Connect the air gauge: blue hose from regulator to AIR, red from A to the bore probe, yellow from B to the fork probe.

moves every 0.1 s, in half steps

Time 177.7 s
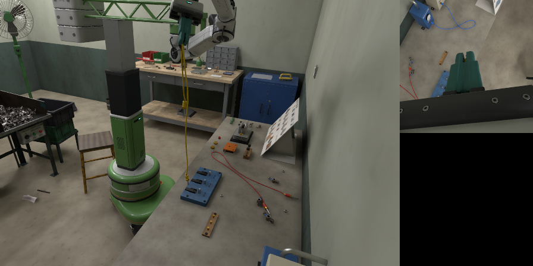C527 R490521437495578437404479481003e530516537

R437496434481530497500e463518466
R442498437482528499500e466524468
R450496450486524501500
R465498466490518500500
R482498481494510501500
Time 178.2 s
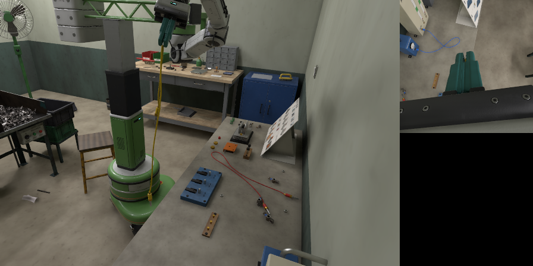C527 R477521424482570431402479504003e521520529

hold
hold
hold
hold
hold
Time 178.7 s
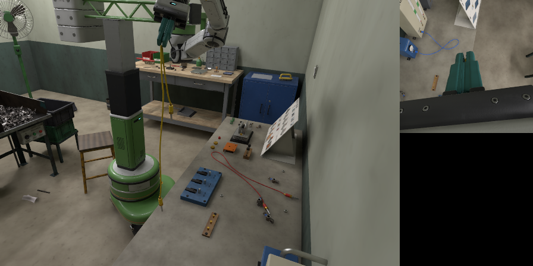C527 R477521423481569431403478505003e520521529

hold
B500497500
B500491500
B499484500
B499477500
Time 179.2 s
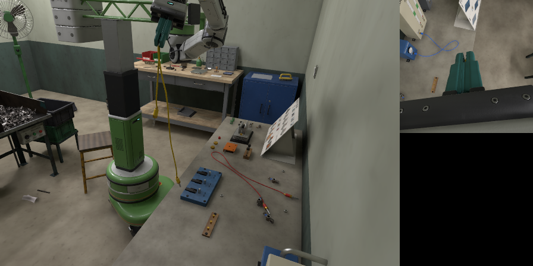C527 R475521419481569431403478505003e519521525

B499470500
B498463500
B498458501
B498454501
B498450500
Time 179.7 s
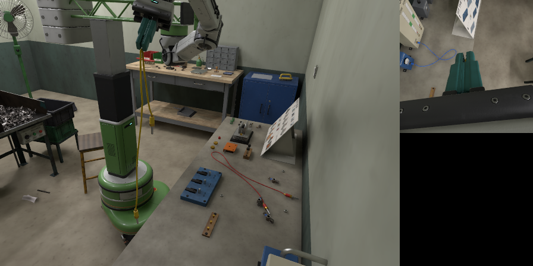C527 R467521399481569431403478504003e511521506

B498448500
B497447500
R500498502 B497447500
B498449500
B498451500
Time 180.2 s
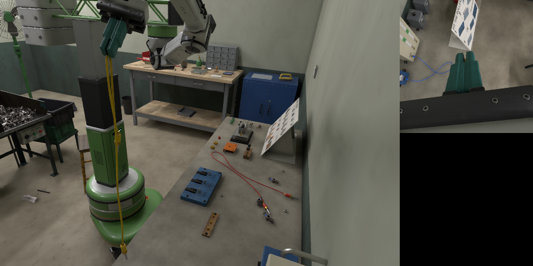C527 R456521372481570431403478505003e500521480

B498455500
B498460500
B499465500
B499471500
B499478500
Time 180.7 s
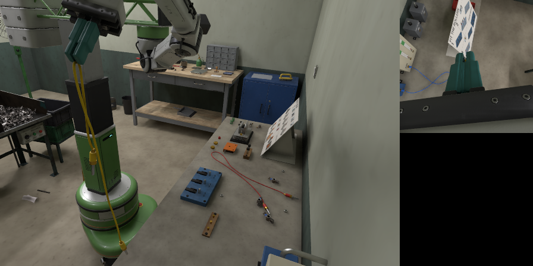C527 R449521354481570431403478504003e492521461

B499485500
hold
hold
hold
hold
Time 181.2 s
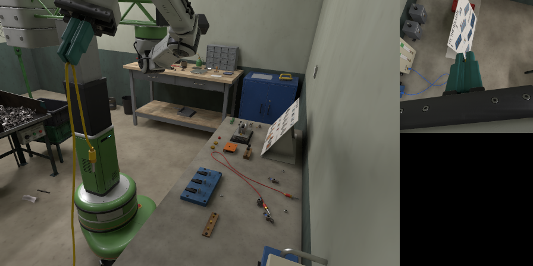C527 R448521352481569431403478504003e491521457

hold
hold
hold
hold
hold
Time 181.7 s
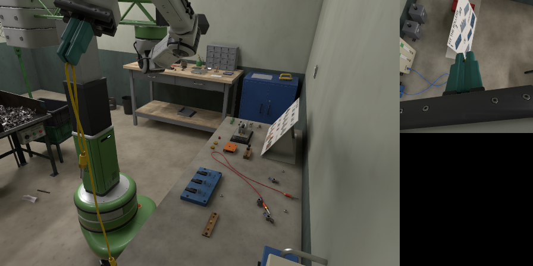C527 R448521352481569431403478505003e491521457

hold
hold
hold
hold
hold
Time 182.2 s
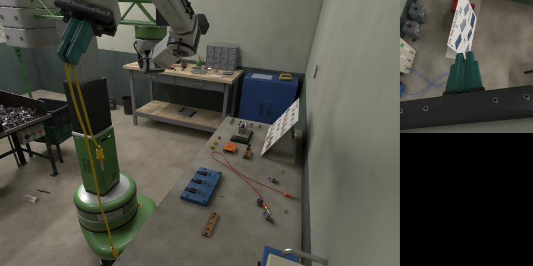C527 R448521352481569431403478505003e491521457

hold
hold
hold
hold
hold
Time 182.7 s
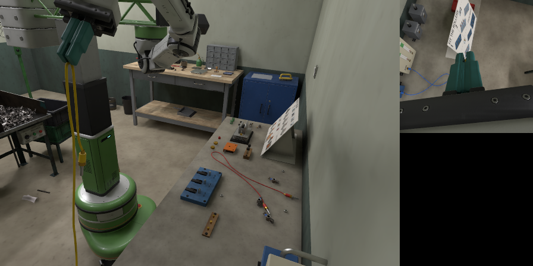C527 R448521352481569431403478505003e491521457

hold
hold
hold
hold
R498510480500494498500
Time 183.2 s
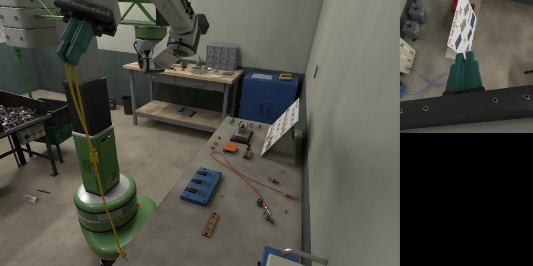C527 R448521352481569430403478504003e491521457

R495522460500490498500
R492532445500486498500
R493532440500484498500
R493534440501484496500
R494538442501484496500
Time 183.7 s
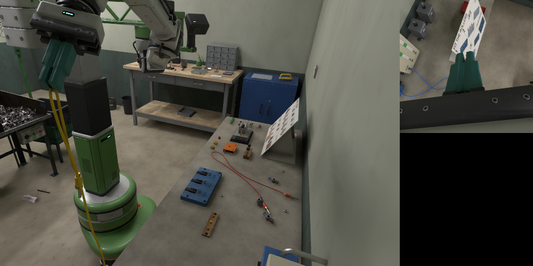C527 R446530337492571430402480492003e477522451

R500550453503482493500
R505562471503480493500
R511572504506478491500
R518582533509480492500e556522506
R521586551511482492500
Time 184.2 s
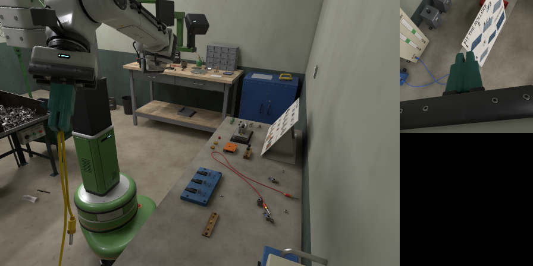C527 R449548337509574433404488474003e473527448

R523586557513482494500
R521584559513482494500
R526584556513482494500
R532584553511480494500
R536582550511476496500e532518510
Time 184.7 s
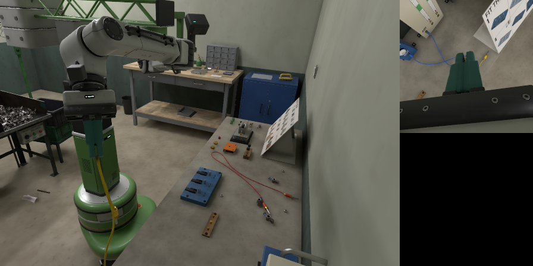C527 R456570351524579443410496457003e487533452

R541584549510474498500e532520510
R549584548506472499500e535522512
R561584544504470499500
R564582539504468499500
R566582537502468500500
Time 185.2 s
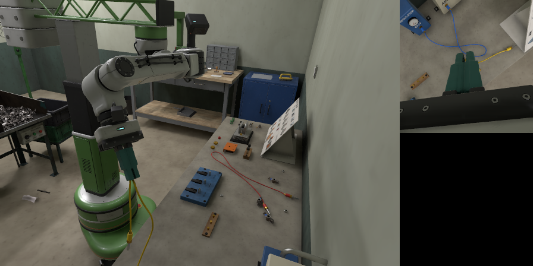C527 R470592362538581455424499435003e496539455

R568582537500468500500
R568582537500468500500
R566582539502468500500e522534510
R561582544502468500500
R553582547500472500500
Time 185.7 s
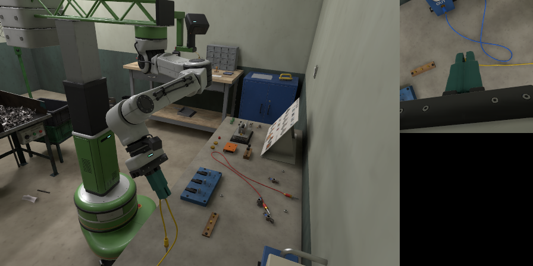C527 R487614373549581468446499416003e503549458

R545584555500476500500
R534582563502480500500
R521580569502486500500e531538527
R511580573500490500500e532532529
R506578576500494500500
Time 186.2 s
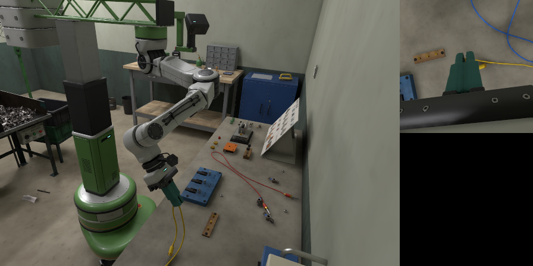C527 R494635390553581475458499409003e511560465

R502578579500496500500
R500576579502496502500
R500576577502494502500
R500576577
R500578579500496500500e516542530
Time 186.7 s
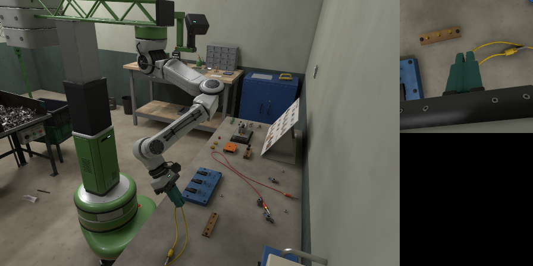C527 R494655410553582478461500408003e518571473

R500578579500494500500e514542530
R500576577500494502500e512542530
R499574571502496502500
R501570561
R500560543500498500500
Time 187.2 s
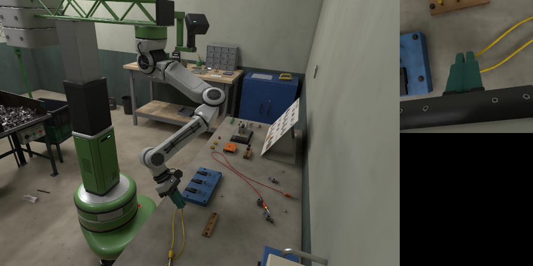C527 R494675428553582480465500406003e520582481

R500548524
R500540510
R501536504
R500522500
hold
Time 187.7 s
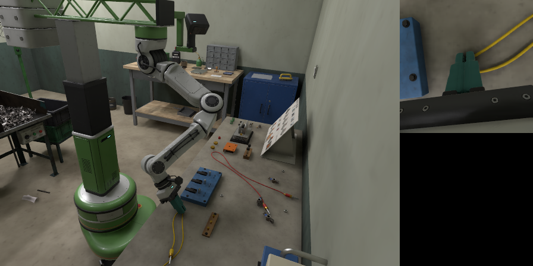C527 R494683430554582480465500406003e519589482

hold
hold
R500500500
hold
R500500500500500500527
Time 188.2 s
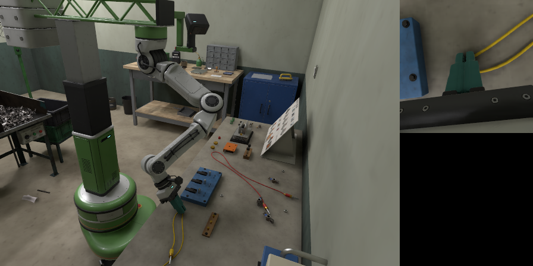C527 R494683430553582480465500406003e519589482

hold
hold
hold
hold
hold
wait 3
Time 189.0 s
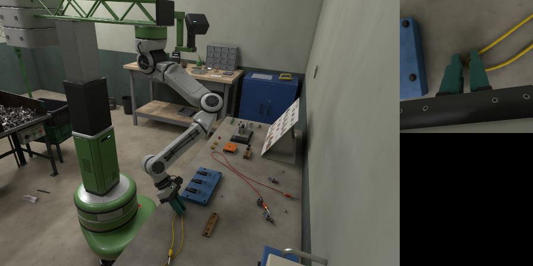C527 R494683430553582480465500406015e519589482

hold
hold
hold
hold
R492488501500498500500
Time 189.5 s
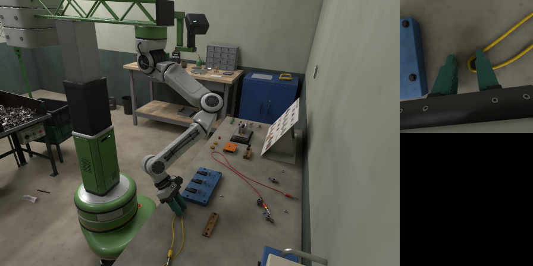C527 R494683430553582480465500406030e519589482

R484474501500496500500
R474458491500490500500
R470446479500480500500
R470442469500472502500e475486462
R473446464502468502500
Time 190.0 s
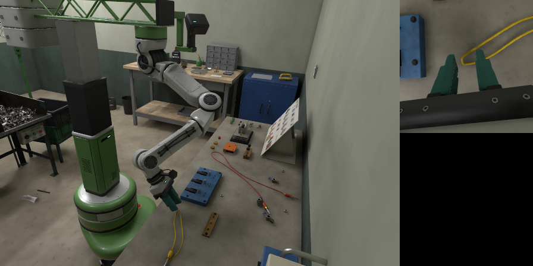C527 R489674427555582485475499403030e516586477

R477452462500470502500
R479458463500472502500
R484466470500476502500
R488476478500482500500
R494488487500490500500
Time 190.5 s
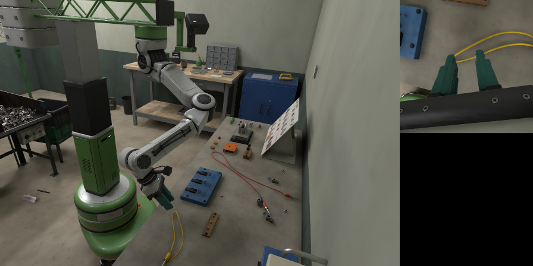C527 R483663418555583501501500400030e509585469

hold
R500498500
hold
hold
hold
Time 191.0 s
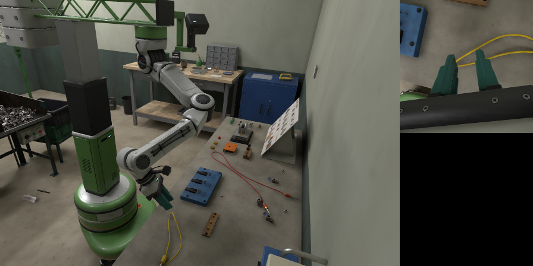C527 R483662417555583501503500400030e508585469

hold
B500503500
R500500500 B500512500
B500524500
B500535500
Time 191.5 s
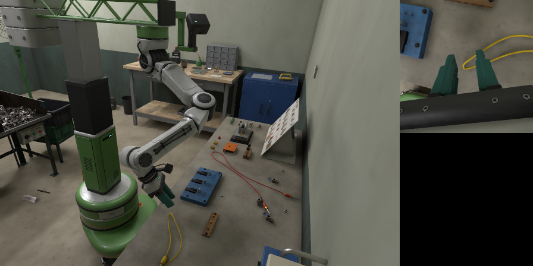C527 R485662422555583502503500400030e510585474

B500543500
B501550500
B501556500
B500559500
B500559500
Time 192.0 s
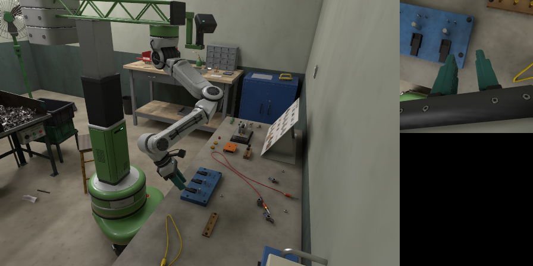C527 R495662449555583501502500400030e520585500

B501557500
B501553500
B500547500
B500538500
B500528500
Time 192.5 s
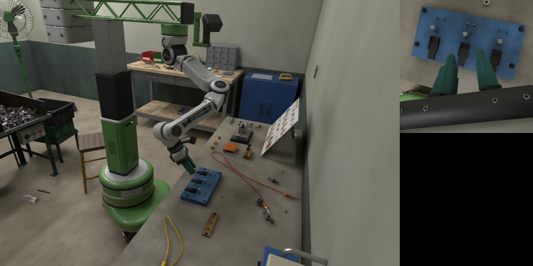C527 R504662474555583501502500400030e529585525

B500517500
hold
hold
hold
hold
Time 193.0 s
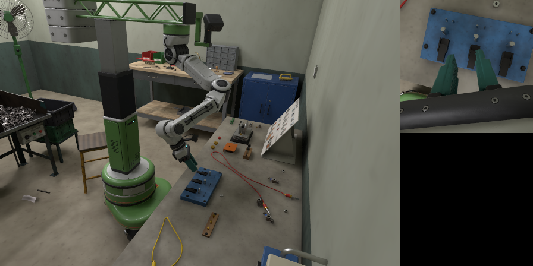C527 R505662478555583501502500400030e531585529

hold
hold
hold
hold
hold
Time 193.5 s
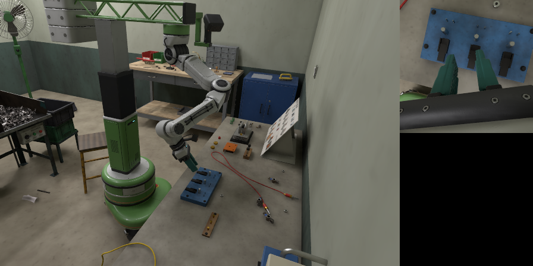C527 R505662477555583501502500400030e531585529

hold
R510500521500494500500
R524500544500486502500
R539500570499478504500
R546498585499474504500e555492557
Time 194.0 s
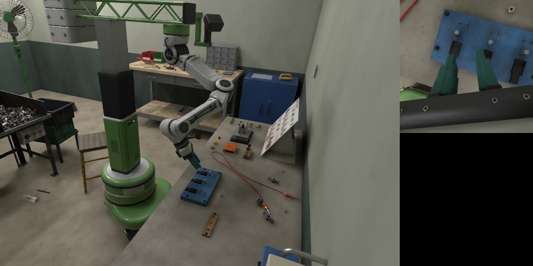C527 R510662486554584506511500401030e536586535

R550500595501472504500e557480559
R552500598501470504500e558470561
R553500600501468504500e557470567
R553498600499468504500e553478578
R547500603500468502500e549494589
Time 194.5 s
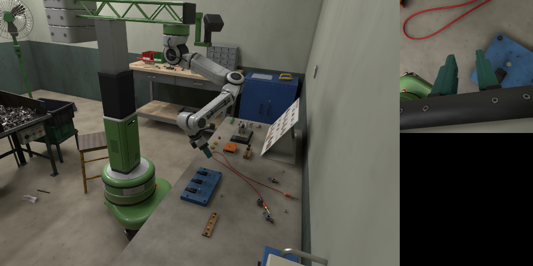C527 R522662508548586517534500406030e551580552

R540502607500468502500e541502594
R522504608500466500500e530510588
R505506609502464500500e522508577
R482514603504466497500e512504545
R468522591505470495500e502512524
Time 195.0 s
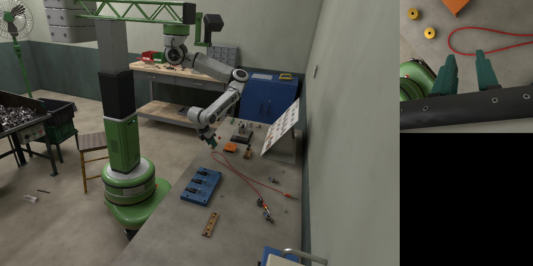C527 R527664538540586532563500422030e558581573

R473528566503480495500e497520515
R489532539502488498500e495524515
R497522517
hold
R500500500
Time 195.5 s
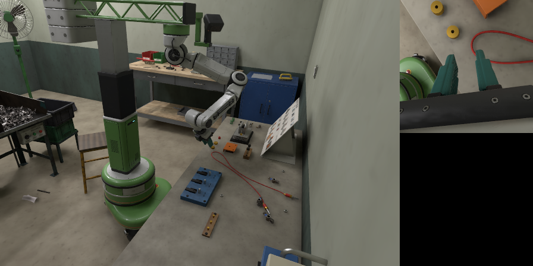C527 R524670548538585537571499429030e558585576

hold
hold
hold
hold
hold
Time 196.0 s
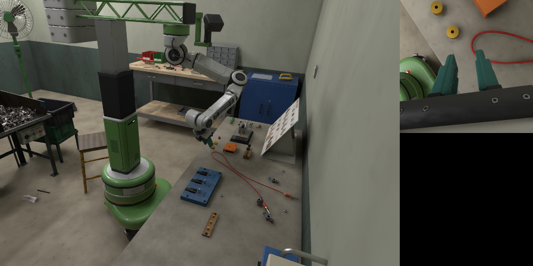C527 R524670548538585537571500429030e558585576

hold
hold
hold
hold
hold
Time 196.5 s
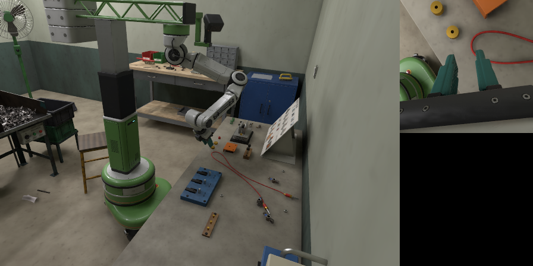C527 R524670548538585537571500429030e558585576

hold
hold
hold
hold
hold
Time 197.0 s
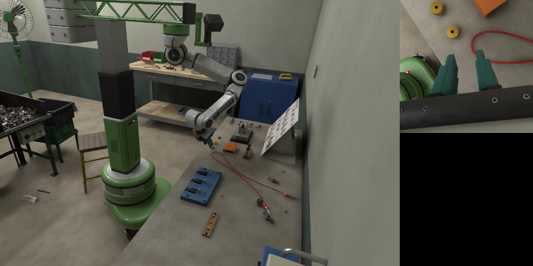C527 R524670548538585537571500429030e558585576

hold
hold
hold
hold
hold
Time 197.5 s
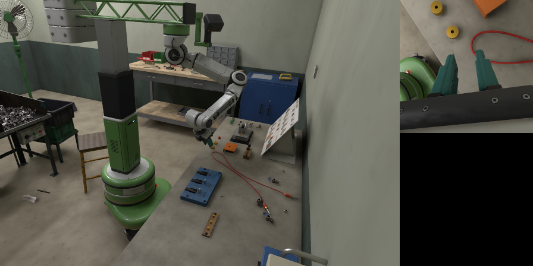C527 R524670548538585537571500429030e558585576

hold
hold
hold
hold
hold
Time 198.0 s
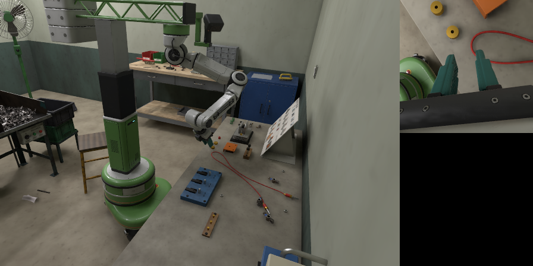C527 R524670548538585537571500429030e558585576

hold
hold
hold
hold
hold
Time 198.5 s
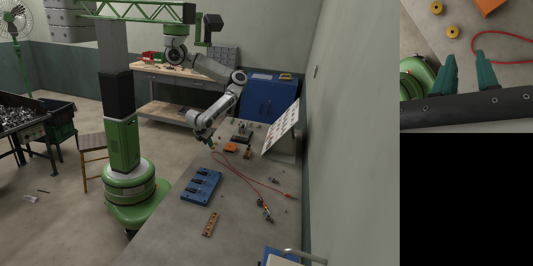C527 R524670548538585537571500429030e558585576

hold
hold
hold
hold
hold
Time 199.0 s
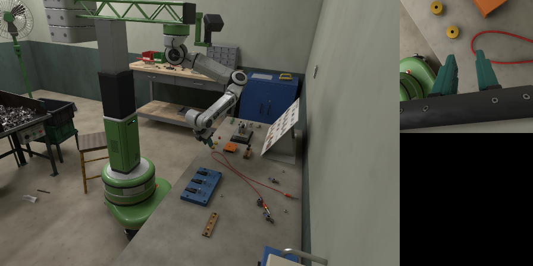C527 R524670548538585537571500429030e558585576

hold
hold
hold
hold
hold
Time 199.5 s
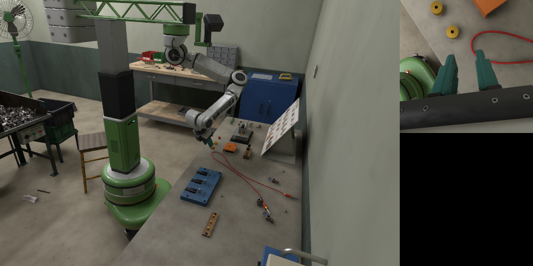C527 R524670548538585537571500429030e558585576

hold
hold
hold
hold
hold
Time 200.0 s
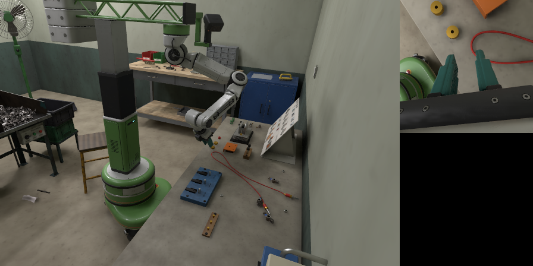C527 R524670548538585537571500429030e558585576

hold
hold
hold
hold
hold
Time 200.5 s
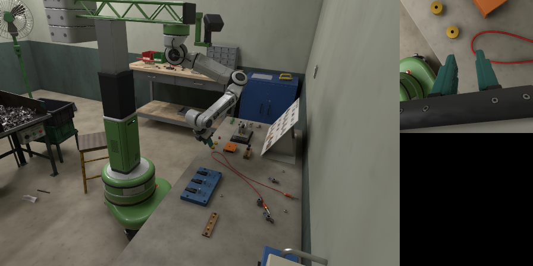C527 R524670548538585537571500429030e558585576

hold
hold
hold
hold
hold
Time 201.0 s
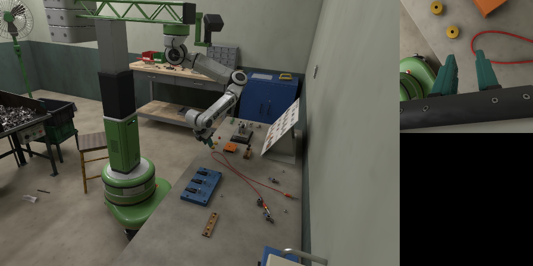C527 R524670548538585537571500429030e558585576

hold
hold
hold
hold
hold
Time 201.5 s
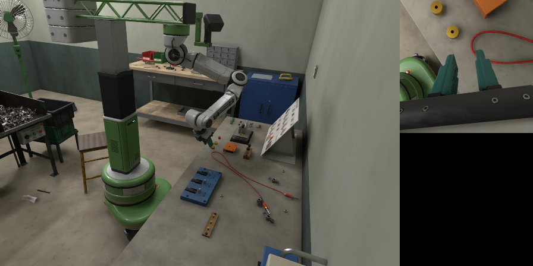C527 R524670548538585537571500429030e558585576

hold
hold
hold
hold
hold
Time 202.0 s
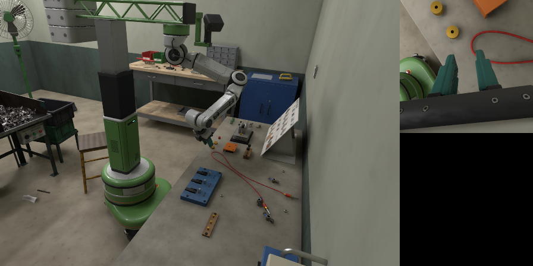C527 R524670548538585537571500429030e558585576

hold
hold
hold
hold
hold
